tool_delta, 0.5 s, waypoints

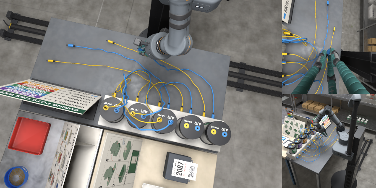R 33 855 385, -35 88 32, -53 -47 71, 17. Base. Camera 1058, 3 98 20, 100 -3 0

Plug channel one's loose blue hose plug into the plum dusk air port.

R518422400531497510483 B500500500
